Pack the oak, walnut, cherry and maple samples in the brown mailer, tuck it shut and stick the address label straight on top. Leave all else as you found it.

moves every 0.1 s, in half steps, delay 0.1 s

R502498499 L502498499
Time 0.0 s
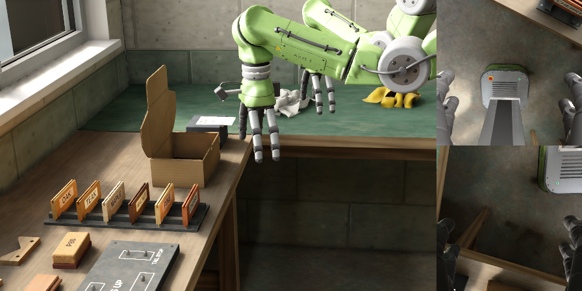C520 R566640718500600500519500402126t518426647i518574647m482574647r482426647e603589651 L517625596500600500481500598126t518574647i518426647m482426647r482574647e587578569

R502504499 L502504499
R502518499e500518500 L503518498e500518500
R503534498e502534499 L503534498e502536499
R503546498e502544499 L503546498e502546499
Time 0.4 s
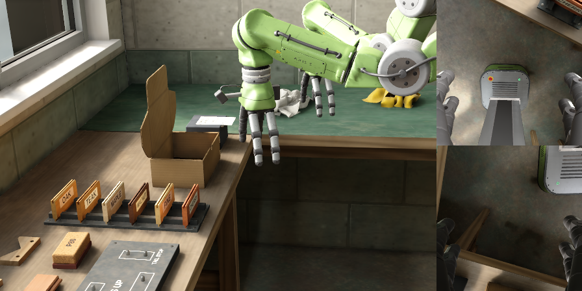C520 R566644718500600500519500402126t518426647i518574647m482574647r482426647e603591651 L517628596500600500481500598126t518574647i518426647m482426647r482574647e587579569

R502548499e502546499 L502548499e500546500
R502546499e500546500 L502548499e500546500
R502544499e500546500 L502544499e500546500
R503538498e500544500 L502538499e500544500
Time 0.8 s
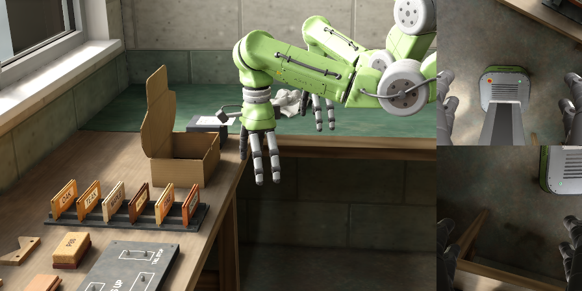C520 R566654718500600500519500402126t518426647i518574647m482574647r482426647e603600651 L517639596500600500481500598126t518574647i518426647m482426647r482574647e588589569

R503526498e500538500 L502526499e500536500
R502512499 L503512498
hold
L502498499
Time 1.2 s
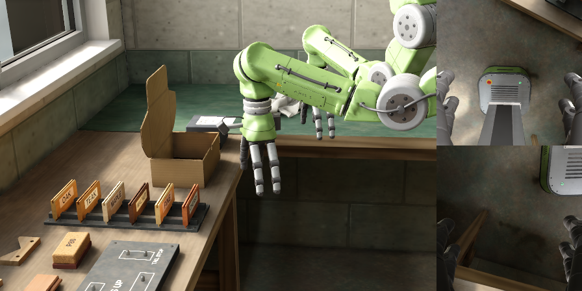C520 R566659718500600500519500402126t518426647i518574647m482574647r482426647e603608651 L517643596500600500481500598126t518574647i518426647m482426647r482574647e588597569

hold
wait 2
Lt500505498i500495498m500495498r500505498
Lt500514492i500486493m500486493r500514493
Lt500522485i500478486m500478486r500522486
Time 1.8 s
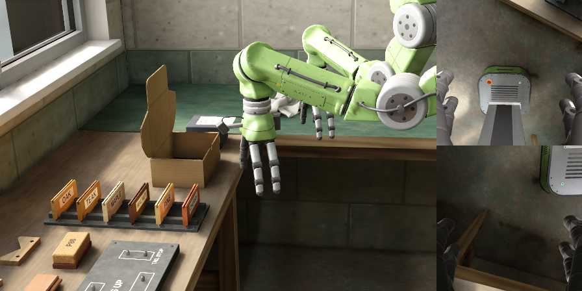C520 R566659718500600500519500402126t518426647i518574647m482574647r482426647e603608651 L517643596500600500481500598126t518577645i518423646m482423646r482577646e587596569

Lt500521483i500477484m500477484r500523484
Lt500514488
Lt500506495
hold
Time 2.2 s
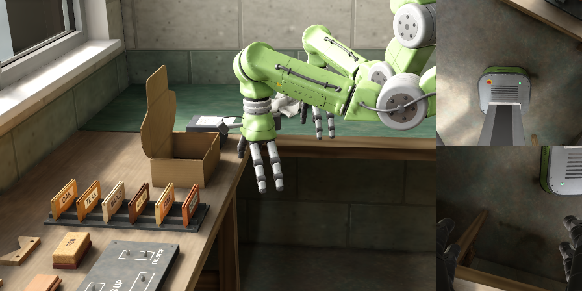C520 R566659718500600500519500402126t518426647i518574647m482574647r482426647e603608651 L517643596500600500481500598126t518601628i518399630m482399630r482601630e587596569

hold
R489496493498494501500 L504500491500492500500t500497502i500503502m500503502r500497502
R472494489498486501500 L507500481500484500500t500491507i500510506m500510506r500490506
R450494483498478504500 L509500472500474500500t500488509i500513508m500513508r500487508
R433492478496472505500 L511500463500466500500t500489508i500513508m500513508r500487508
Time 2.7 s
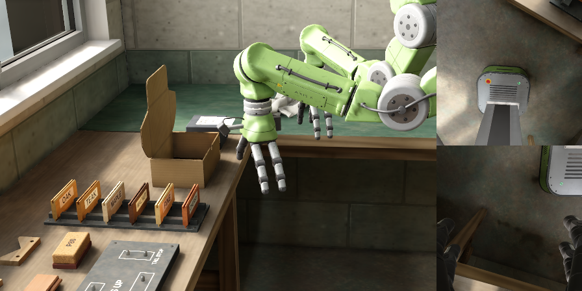C520 R563659717500600499524499403126t518426647i518574647m482574647r482426647e603608652 L517643594500600500476500597126t518598630i518402631m482402631r482598631e588597568

R419488467495464503500 L514500454500454500500t500492505i500508505m500508505r500492505
R410484456493458504500 L515500444500446500500t500494504i500508504m500508504r500492504
R411482446492458507500 L516502437500438500500t500501500i500501501m500501501r500499501
R415478437492458507500 L518502433500434500500t500498502i500502502m500502502r500498502
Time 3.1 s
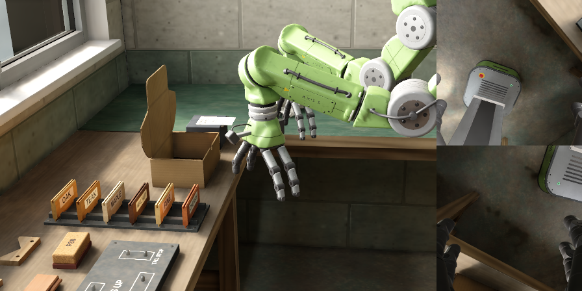C520 R546657710499600495548496412126t518426647i518574647m482574647r482426647e599606657 L519644584500600500446500584126t518586639i518415639m482415639r482585639e592599565

R424476429492458507500 L520502432499432498500t500497503
R431474420492458507500 L519500430499430498500t500491504i500511505m500511505r500489505
R438472413492458507500 L519500430500430500500t500498501i500501501m500501501r500499501
R447472408493460504500 L519502430500432500500i500499500m500499500r500501500
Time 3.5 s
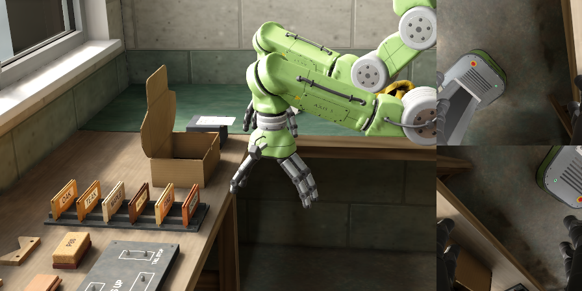C520 R528652695497599490573495432126t518426647i518574647m482574647r482426647e593604660 L523644570500600501411500546126t518582642i518419642m482419642r482581642e597602560

R458470404493460504500 L519502430499432498500
R466470401491460505500 L519502430499432498500
R477468400491460505500 L519500430500432500500
R487466398491460505500 L519500428501432502500
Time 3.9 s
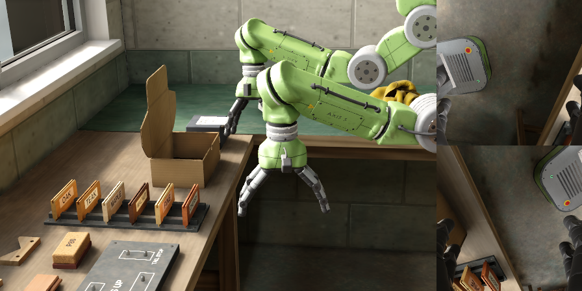C520 R518646674498599484590495457126t518426647i518574647m482574647r482426647e590601658 L526644555500600501400500495126t518582642i518418642m482418642r482582642e600604556

R495466398491460505500e500492493 L520500425502432503500e515506486
R501466397491462505500 L521502422503432505500
R511462398493462504500 L521502419502432508500
R518462403493462504500e509472488 L522502417502434508500
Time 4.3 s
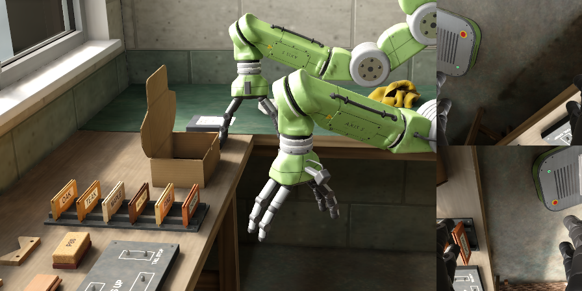C520 R516639651500598479599497486126t518426647i518574647m482574647r482426647e589599656 L530645539497600503416499446126t518582642i518418642m482418642r482582642e604606553

R520466413493466504500 L523502418505434509500
R519472428493472504500 L521500419503432510500
R516480449494480501500 L521500419503432510500
R510486466496486500500 L521502422503434510500
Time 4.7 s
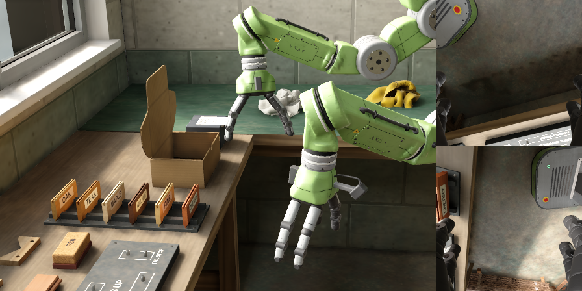C520 R520632632503597476599500512126t518426647i518574647m482574647r482426647e591594653 L535645520488599503453497412126t518582642i518418642m482418642r482582642e607610550

R507494484 L519502428504440507500
R502496496 L518500438504446507500
R501498502500500500500 L516500449501456506500
L513500459500464504500
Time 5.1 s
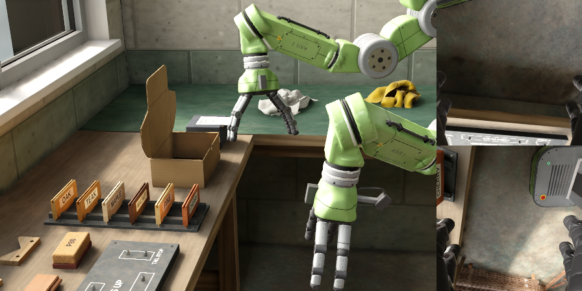C520 R521630627504597475598500518126t518426647i518574647m482574647r482426647e591593653 L538646504482598500498499400126t518582642i518418642m482418642r482582642e607612547

L509500472501476502500
L505498481501484502500
L504498491
L503500498498498501500
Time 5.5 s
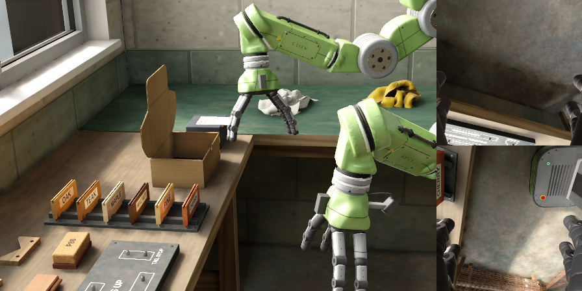C520 R521630628504597475598500518126t518426647i518574647m482574647r482426647e591593653 L540646497480598497518501402126t518582642i518418642m482418642r482582642e607613546

hold
L502498503500500500500
hold
hold
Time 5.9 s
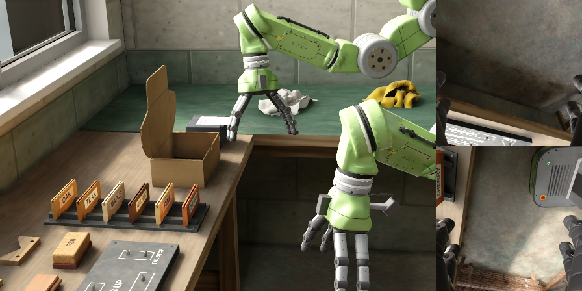C520 R521630628504597475598500518126t518426647i518574647m482574647r482426647e591593653 L540646497480598496519500402126t518582642i518418642m482418642r482582642e607613546

hold
hold
hold
R504498502 L504498502
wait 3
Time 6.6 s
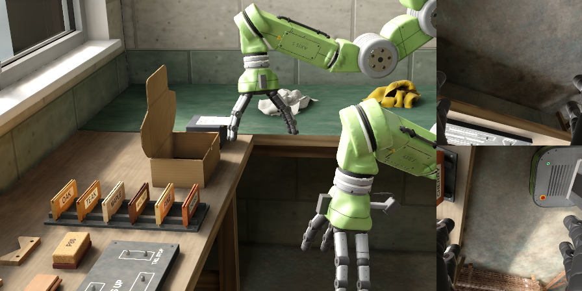C520 R521630628504597475598500518126t518426647i518574647m482574647r482426647e591593653 L540646497480598496519500402126t518582642i518418642m482418642r482582642e607613546

L500498500 B501498499
B504492495
B509484490
B515475484
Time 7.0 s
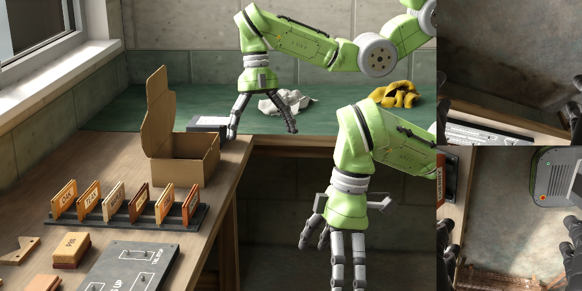C520 R520629630504597475599500517126t518426647i518574647m482574647r482426647e590593654 L538646499479598497518501402126t518582642i518418642m482418642r482582642e606613547

B519467479
B522459474
B525453471
B529448468
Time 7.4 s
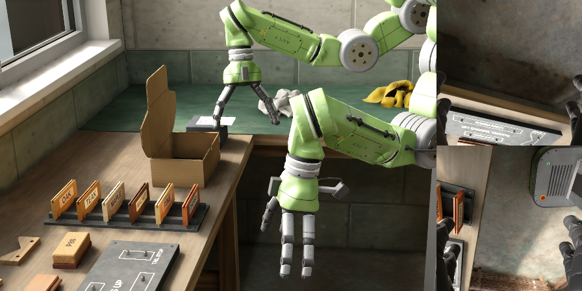C520 R510630652502597475599500510126t518426647i518574647m482574647r482426647e583593668 L519646520479598498511500401126t518582642i518418642m482418642r482582642e593613561

B531444465
B531441463
B532440462
B532440462
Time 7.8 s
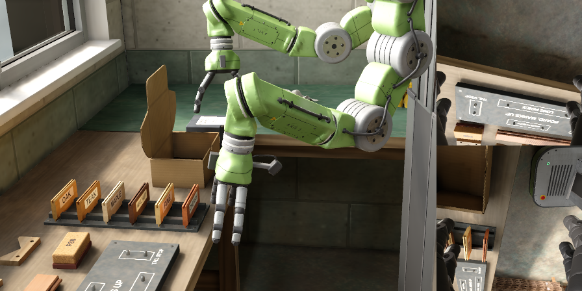C520 R498630686500597475600500500126t518426647i518574647m482574647r482426647e573593694 L493646554479598500501500400126t518582642i518418642m482418642r482582642e571613586

B532440462
B531443464
B529447467
B526452470
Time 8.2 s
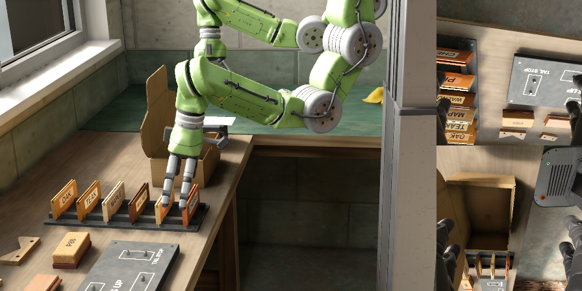C520 R490630724497597475599500488126t518426647i518574647m482574647r482426647e565593724 L470646593480598502490500401126t518582642i518418642m482418642r482582642e551613617

B523458474
B519465478
B515473482
B511481487
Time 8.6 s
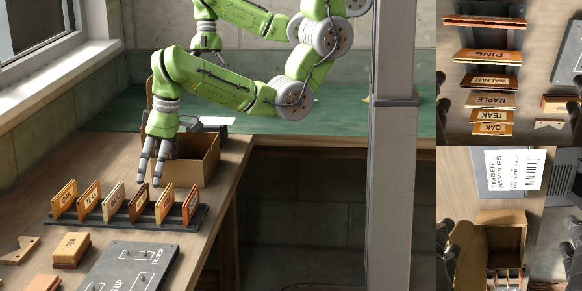C520 R487630750495597475598500481126t518426647i518574647m482574647r482426647e562593745 L457646621480598504482500402126t518582642i518418642m482418642r482582642e539613640

B506489493
hold
hold
hold
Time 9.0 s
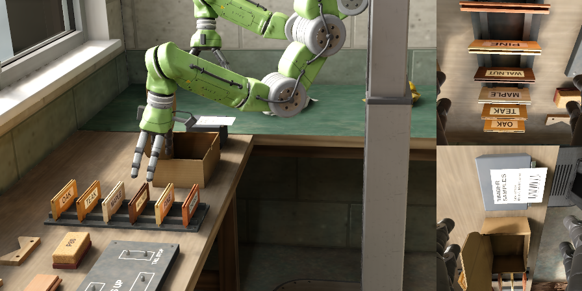C520 R486630756495597475598500479126t518426647i518574647m482574647r482426647e561593752 L454646628480598504480500402126t518582642i518418642m482418642r482582642e535613647

hold
hold
hold
hold
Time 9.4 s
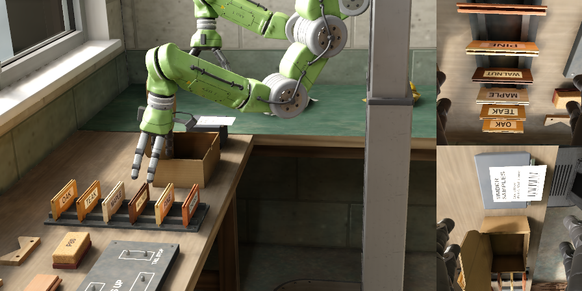C520 R486630755495597475598500479126t518426647i518574647m482574647r482426647e561593752 L455646627480598504480500402126t518582642i518418642m482418642r482582642e535613647

hold
hold
E501500
E516501
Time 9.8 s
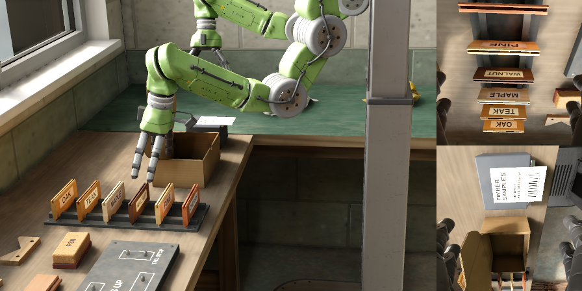C520 R487630755494597475598500479126t518426647i518574647m482574647r482426647e561593752 L455646627480598504480500402126t518582642i518418642m482418642r482582642e535613647

E543502
E578503
E608504
E625504
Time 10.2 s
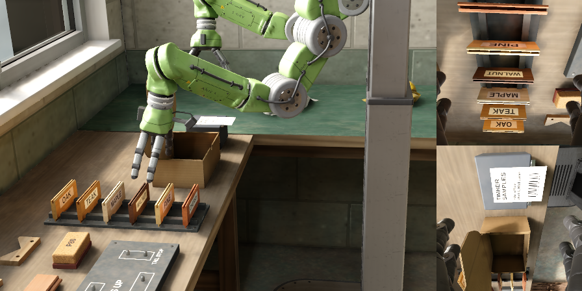C520 R486630755495597475598500479126t518426647i518574647m482574647r482426647e561593752 L454646627480598504480500402126t518582642i518418642m482418642r482582642e535613647

E626504
E610504
E579503
hold
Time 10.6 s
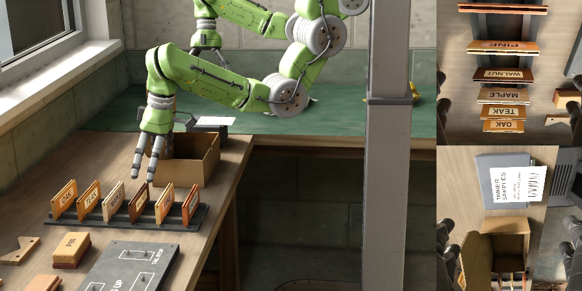C520 R487630755495597475598500479126t518426647i518574647m482574647r482426647e561593752 L455646627480598504480500402126t518582642i518418642m482418642r482582642e535613647

hold
hold
hold
hold
hold
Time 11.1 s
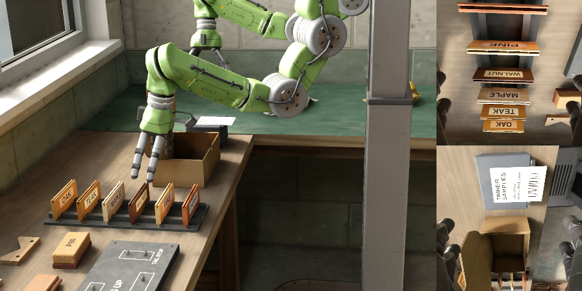C520 R486630755495597475598500479126t518426647i518574647m482574647r482426647e561593752 L455646627480598504480500402126t518582642i518418642m482418642r482582642e535613647

hold
R486498499 L485502506
R470498497 L463506510
R465500496500498500500 L439510515
R470500497 L423514518
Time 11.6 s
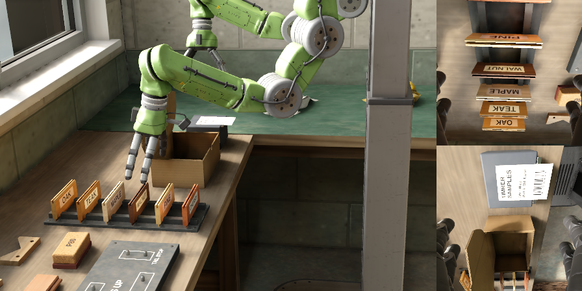C520 R482629755495597475598500479126t518426647i518574647m482574647r482426647e558592752 L449647628480598504480500402126t518582642i518418642m482418642r482582642e532613646

R484498498 L414514521
L412514521
R504498500 L412512521
L410512522
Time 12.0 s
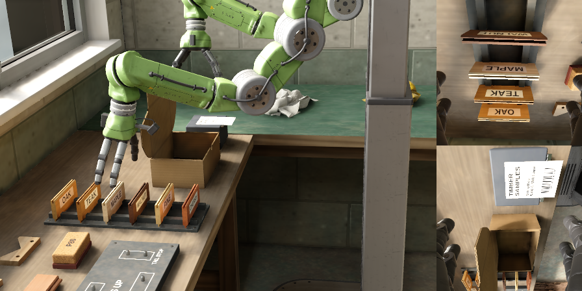C520 R479629754495597475598500480126t518426647i518574647m482574647r482426647e554592753 L430651633481598504480501402126t518582642i518418642m482418642r482582642e517610645

L408514524
L410518524
L420524521
L431530517
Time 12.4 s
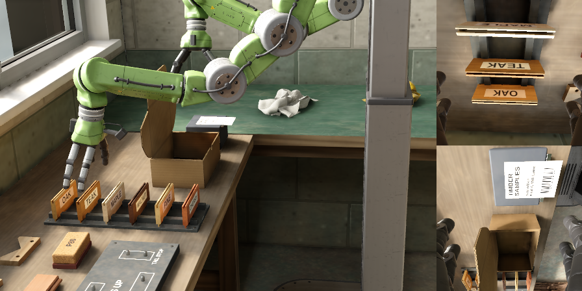C520 R479630754495597475598500480126t518426647i518574647m482574647r482426647e554592753 L410655637481598504480501402126t518582642i518418642m482418642r482582642e501602645

L453528513
L473522509
L490512505
L500502502
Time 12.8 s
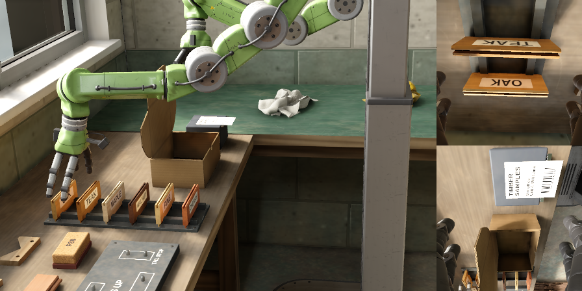C520 R479630754495597475598500480126t518426647i518574647m482574647r482426647e554592753 L401661640481598505480501402126t518582642i518418642m482418642r482582642e490594645

hold
L502498500
L500502500t500497502i500503502m500503502r500497502
L498512504t500492505i500509505m500509505r500491505
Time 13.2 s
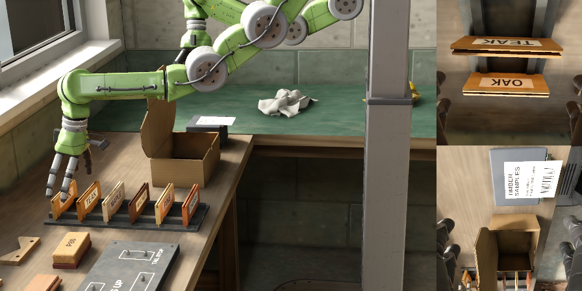C520 R479629754495597475598500480126t518426647i518574647m482574647r482426647e554592753 L401661640480598504480500402126t518582642i518418642m482418642r482582642e490594646

L499522506t500488504i500513504m500513504r500487504
L499526506t500490503i500511503m500511503r500489503
L501528506t500494501i500503501m500503501r500497501
L500526502t500503499i500502501m500503501r500498501
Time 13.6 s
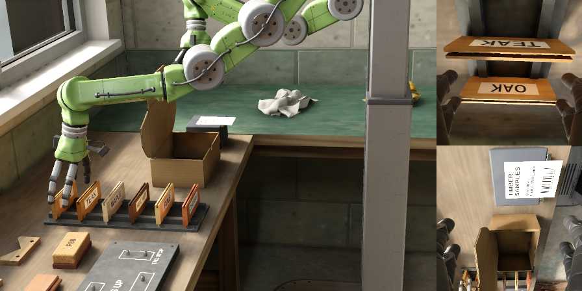C520 R479630754495597475598500480126t518426647i518574647m482574647r482426647e554592753 L400666641480598504480500402123t518570647i518431647m482428646r482571646e489593646

L504524502i500509503m500512504r500489503
L502510500t500502500i500514503m500516504r500484504
Lt500498501i500513503m500517504r500483504
Lt500496501i500509501m500518504r500482504
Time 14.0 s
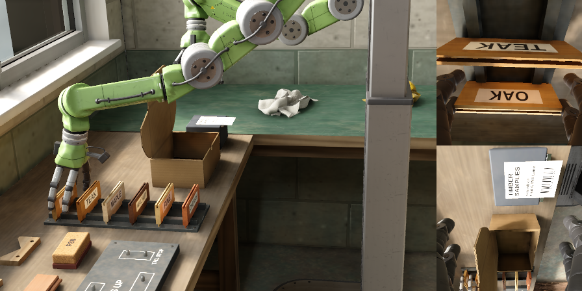C520 R479629754495597475598500480126t518426647i518574647m482574647r482426647e554592753 L399670641479598504480500402117t518573646i518440649m482428646r482571646e488592646

L504498502t500496501i500507501m500520505r500481505
L504480502t500497501i500506501m500521505r500479505
L502454500t500505499i500485497m500503501r500498501
L502424496t500500499i500484496m500503501r500497500
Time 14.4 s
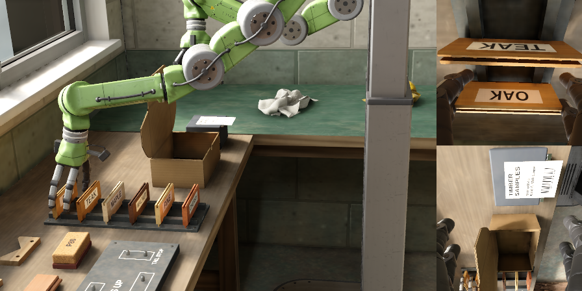C520 R479630754495597475598500480126t518426647i518574647m482574647r482426647e554592753 L400668641480598504480500402104t518568647i518448651m482429646r482571646e488593646

R504498502 L509412491m500504501
L525422489m500506501r500495501
L545444487i500498499r500494501
L573470482m500506502r500493502
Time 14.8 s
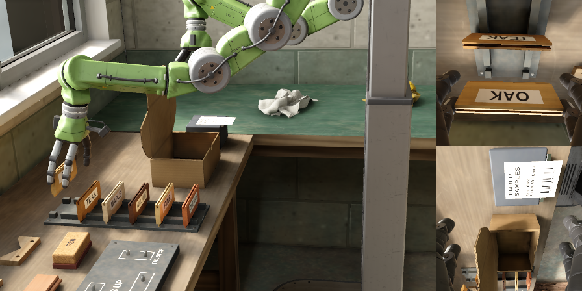C520 R479629754495597475598500480126t518426647i518574647m482574647r482426647e554592753 L403651639479598504480500402120t518568646i518432647m482429645r482572645e492595645

L596490480m500507502
L610500478r500492503
L612498478m500508502
L610498478m500509502r500491503
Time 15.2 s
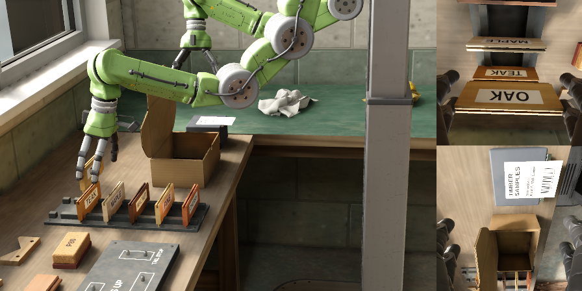C520 R479629754495597475598500480126t518426647i518574647m482574647r482426647e554592753 L423649635479598504480500402121t518568646i518432646m482429645r482572645e508605645

L610500478m500509503r500490503
L609502482m500510503
L604502493r500489503
L587500523m500511503r500488503
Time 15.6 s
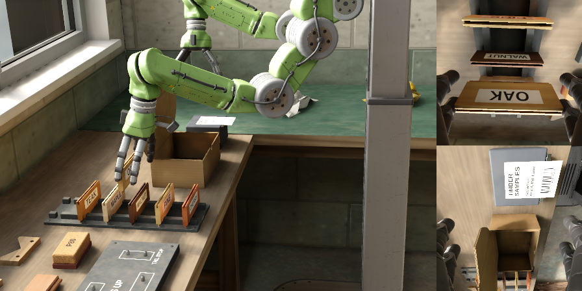C520 R479629754495597475598500480126t518426647i518574647m482574647r482426647e554592753 L443649631479598504480500402121t518568646i518432646m482429645r482572645e528612646

L568500553m500511504r500488504
L545500582m500512504r500487504
L529500601m500513504
L524500610r500487504
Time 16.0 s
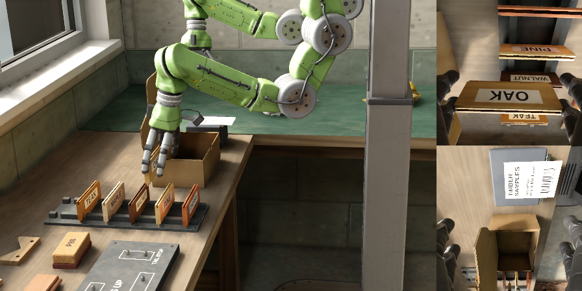C520 R479629754495597475598500480126t518426647i518574647m482574647r482426647e554592753 L459649644479598504480500402121t518568646i518432646m482428646r482571646e542615651

L522500610m500514504r500486504
L522500608m500515504
L522500608r500485504
L522500608m500516504
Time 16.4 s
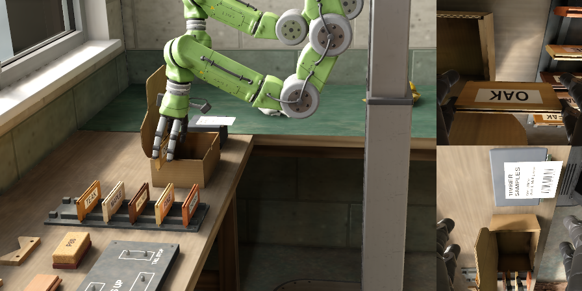C520 R479630755495597475598500480126t518426647i518574647m482574647r482426647e554592753 L463649668480598503481499402121t518568646i518432646m482429646r482571646e547616653

L522500608r500484504
L521500606m500517504
L519498599m500518504r500483503
L514498577r500483503
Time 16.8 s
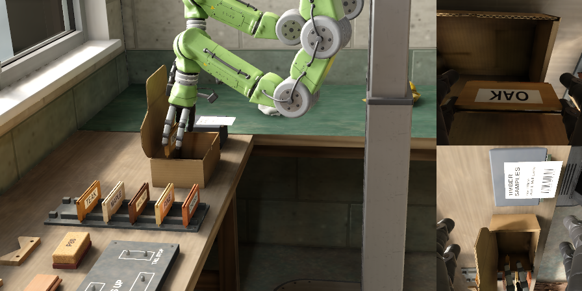C520 R479630755495597475598500480126t518426647i518574647m482574647r482426647e554592753 L467649691480598504481499402121t518568646i518432646m482429646r482571646e545616655

L511498551m500518504r500482504
L507498525m500519504
hold
L502500500m500519504r500481504
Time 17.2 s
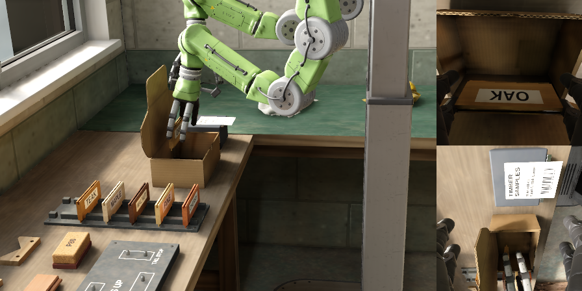C520 R479630755495597475598500480126t518426647i518574647m482574647r482426647e554592753 L469649701480598504480500402121t518568646i518432646m482429646r482571645e542616658

Lm500520504r500480505
Lr500479505
L498500500
L486510503m500521504r500478505
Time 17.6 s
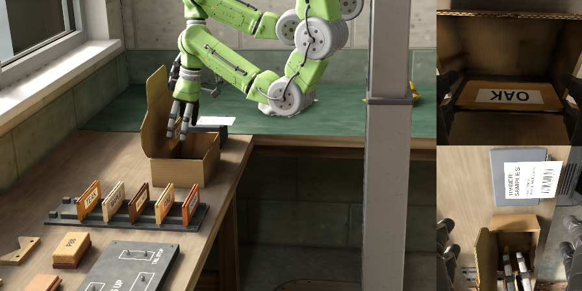C520 R479630755495597475598500480126t518426647i518574647m482574647r482426647e554592753 L469649700480598504480500402121t518568646i518432646m482430646r482571646e542616658

L473522509
L469538509r500477505
L475554509
L488564503m500522504r500476505
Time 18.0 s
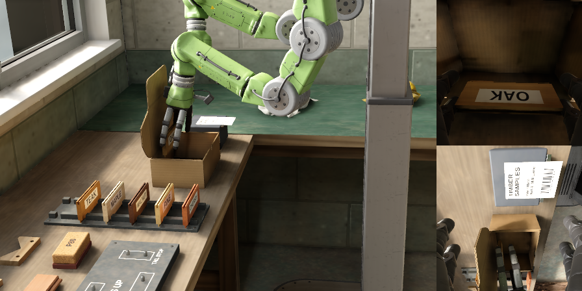C520 R479630755495597475598500480126t518426647i518574647m482574647r482426647e554592753 L463656702480598504480500402121t518568646i518432646m482430646r482571646e539616660

L498566500m500522505r500475505
L502554500
L504536500m500523505r500474505
L502516500r500474505
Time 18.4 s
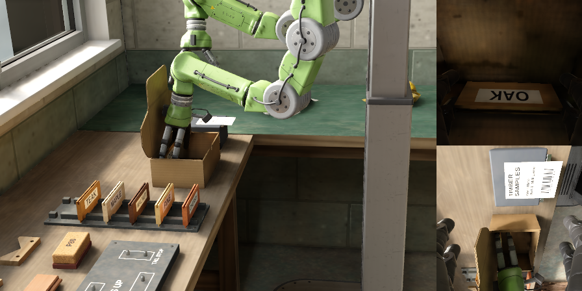C520 R479629755495597475598500480126t518426647i518574647m482574647r482426647e554592753 L462669703480598504480500402121t518568646i518432646m482429646r482571646e539618660

L502504498m500524505
Lm500525505r500474505
Lr500473505
Lm500526505
hold
L502500500t500506500i500494500m500521507r500478507
L502502500t500510498i500489497m500513506r500486506
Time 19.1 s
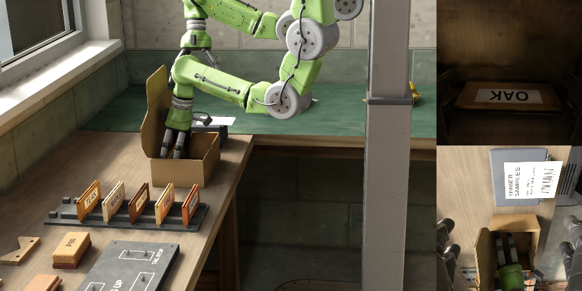C520 R479630755495597475598500480126t518426647i518574647m482574647r482426647e554592753 L462670703480598504480500402121t518568646i518432646m482429646r482570646e540618659

L502502500t500512496i500488495m500508504r500491504
Lt500508496m500507502r500493502
Lm500505501r500496501
Li500498499m500503501r500498501
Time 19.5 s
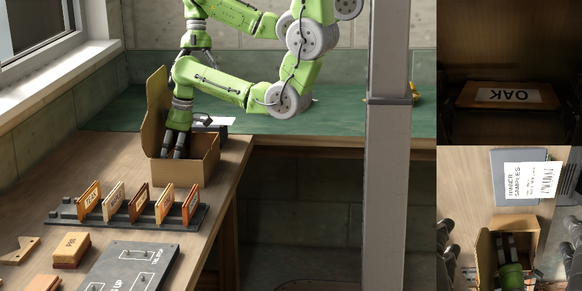C520 R479630755495597475598500480126t518426647i518574647m482574647r482426647e554592753 L462671703480598504480500402126t518581643i518420643m482427647r482571647e540618659

Lm500501500r500499500
Lm500500499r500501499
L502486498m500498498r500503498
L504464498m500496498r500505498
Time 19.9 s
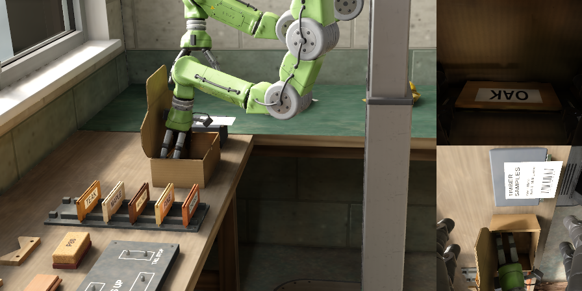C520 R479630755495597475598500480126t518426647i518574647m482574647r482426647e554592753 L462671703480598504480500402126t518583642i518418642m482427646r482573646e540619659

L512440497500500498500m500494497r500506497
L525422493497500494500m500493497r500507497
L528422483497500494500
L523438467499500494500m500496499
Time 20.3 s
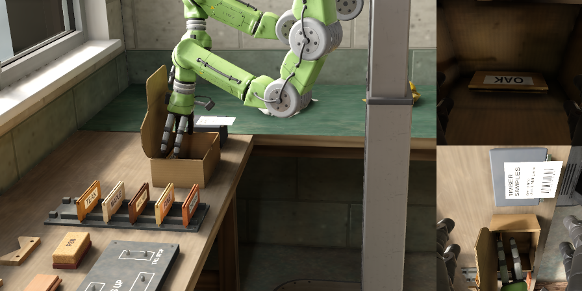C520 R479630755495597475598500480126t518426647i518574647m482574647r482426647e554592753 L466657702482598504480500402126t518583642i518418641m482420642r482580643e540617659

L508462443499500494500
L493484416
L483498397498500496500
L482502389
